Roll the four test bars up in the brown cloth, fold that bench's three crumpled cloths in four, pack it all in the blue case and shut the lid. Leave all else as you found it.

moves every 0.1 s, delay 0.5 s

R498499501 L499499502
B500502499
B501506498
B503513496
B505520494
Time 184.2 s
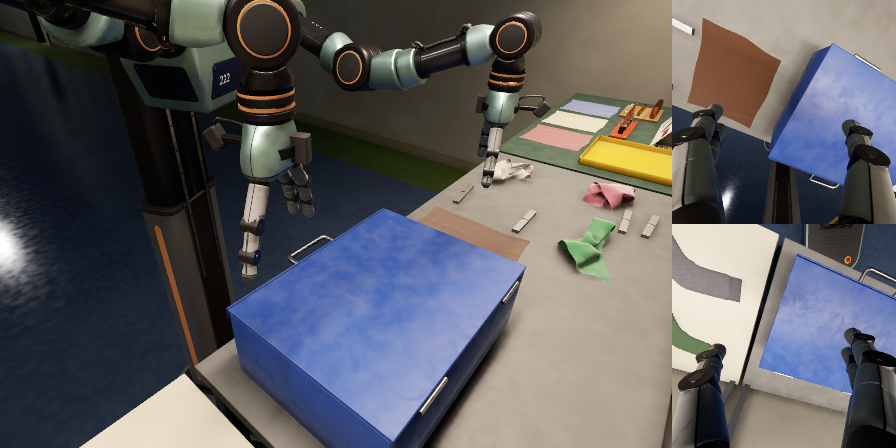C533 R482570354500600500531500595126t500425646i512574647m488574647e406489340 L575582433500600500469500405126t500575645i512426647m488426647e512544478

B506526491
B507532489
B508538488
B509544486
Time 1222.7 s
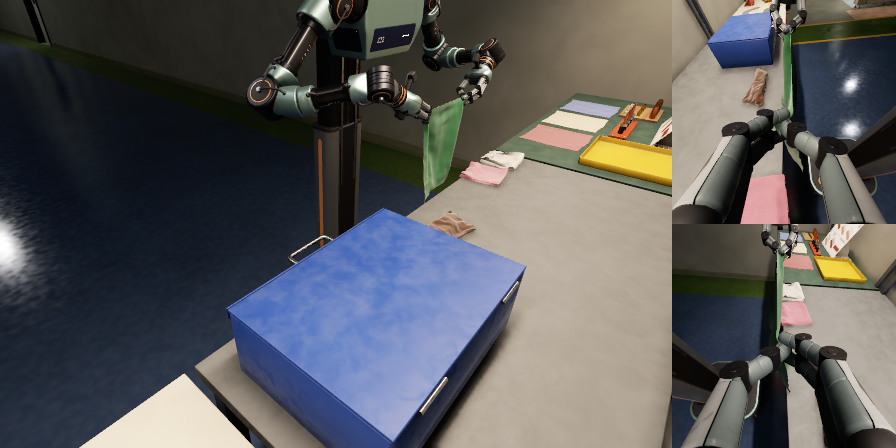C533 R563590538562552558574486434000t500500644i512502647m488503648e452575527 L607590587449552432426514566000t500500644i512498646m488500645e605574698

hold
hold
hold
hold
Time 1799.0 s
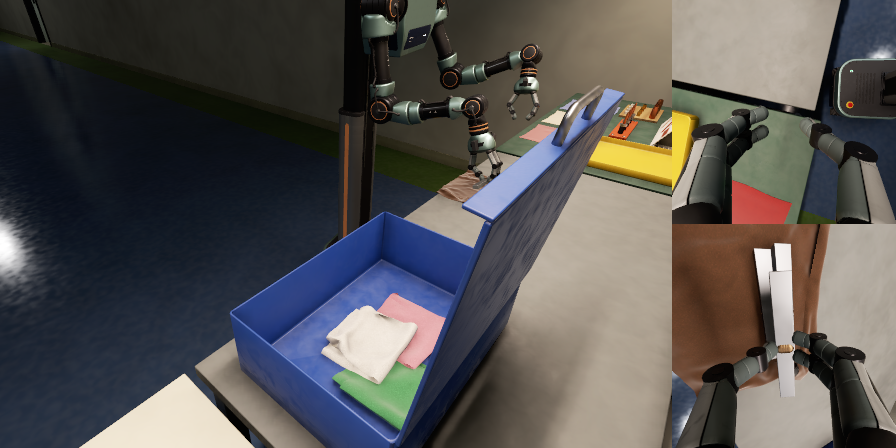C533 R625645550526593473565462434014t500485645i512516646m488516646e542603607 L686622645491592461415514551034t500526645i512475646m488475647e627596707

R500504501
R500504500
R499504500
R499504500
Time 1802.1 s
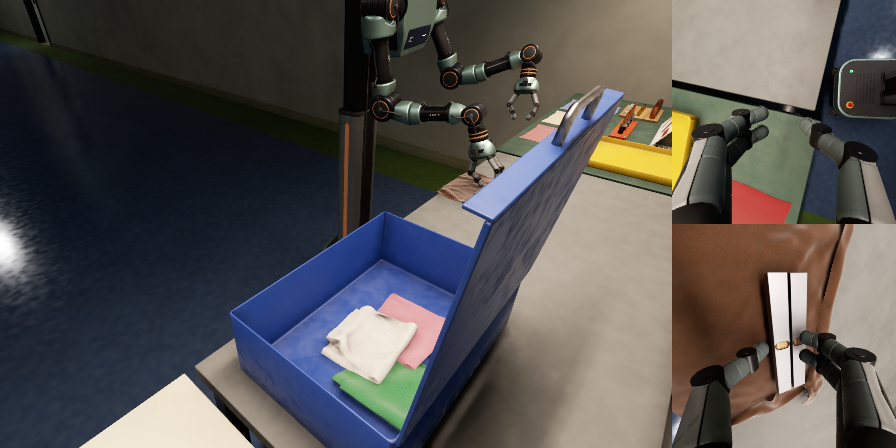C533 R629651555529591471565459435033t500474645i512525646m488525646e544603613 L686622645491592461415514551034t500526645i512475646m488475647e627596707

R493483486512497502500
R493484488511498502500
R495490493508499501500
R497496498
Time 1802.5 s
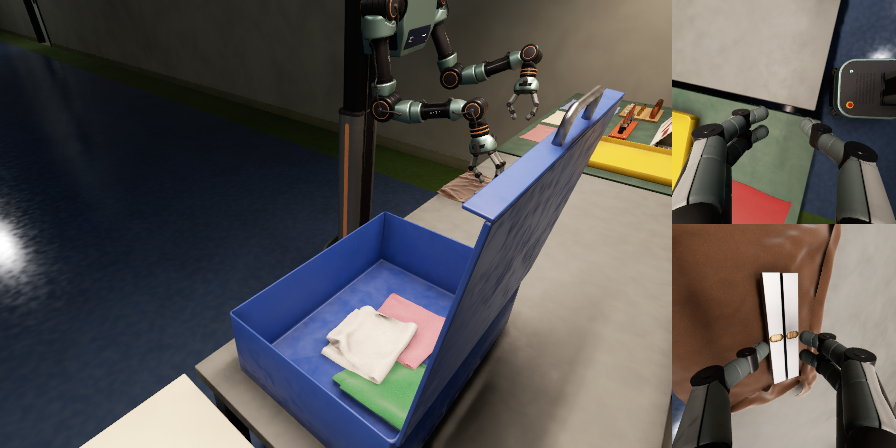C533 R628646554528593476566463434033t500474645i512525646m488525646e544602606 L686622645491592461415514551034t500526645i512475646m488475647e627596707

hold
hold
R497500494503499498500t500495500i500505500m500505500 L503506492499500501500t500505500i500495500m500495500
R493501487506498497500t500492500i500508500m500508500 L507512483498501502500t500508500i500492500m500492500
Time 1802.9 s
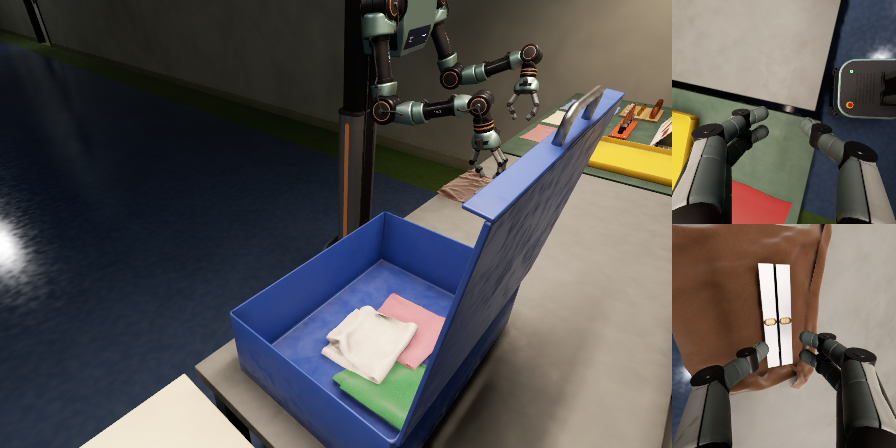C533 R626639548527596491569475432033t500474645i512525646m488525646e543600592 L686622645491592461415514551034t500526645i512475646m488475647e627596707

R491502482508498496500 L508515477498501502500
R491502482509499496500 L508515478498501502500
R491501483509499496500 L508515479498501502500
R491500484508498496500 L509515480497501502500
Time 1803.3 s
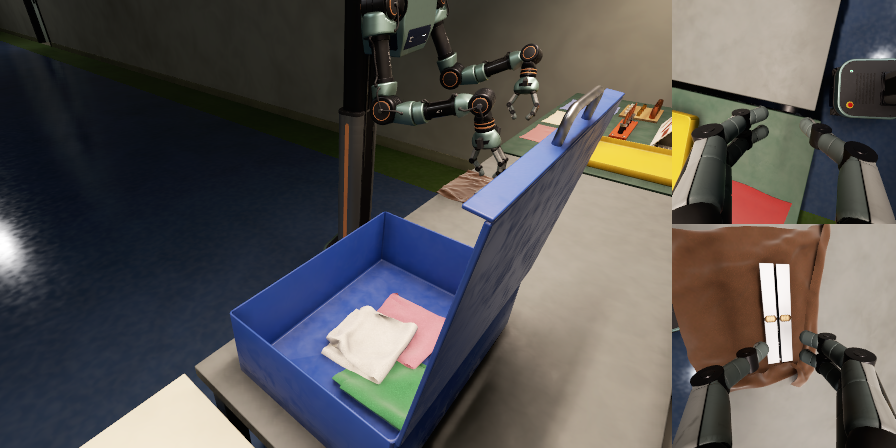C533 R626639548527596494569476432034t500474645i512525646m488525646e542600590 L686622645491592461415514551034t500526645i512475646m488475647e627596706

R491501484508498496500 L509515480497501502500
R491501484508499496500 L509515479497501502500
R491501483508499496500 L509515479498501501500
R491501483509498496500 L509515479498501501500
